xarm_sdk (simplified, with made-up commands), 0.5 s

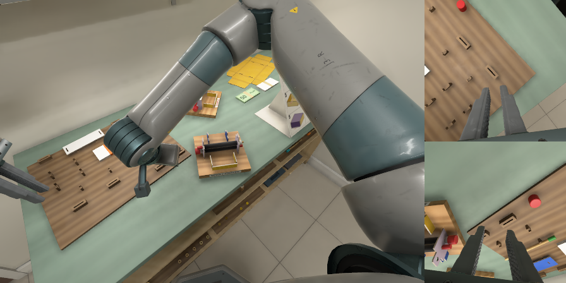R 495 44 90, 45 -9 -89, 32 95 7, 38. L 445 355 123, -2 -21 -98, -100 8 0, 18. Base. Camera 130 -16 576, 63 -16 -76, -24 -97 0
right.set_servo_cartesian([495.0, 44.3, 90.0, 175.4, 27.2, 159.4])
right.set_gripper_position(253)
left.set_servo_cartesian([445.4, 355.0, 123.2, 179.8, -12.3, -94.3])
left.set_gripper_position(121)
base.move(0.0, 0.0, 0.0)

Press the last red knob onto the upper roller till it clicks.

right.set_servo_cartesian([487.2, 126.8, 59.6, 180.1, 44.9, 180.5])
left.set_servo_cartesian([445.4, 355.0, 123.5, 179.9, -12.3, -94.3])
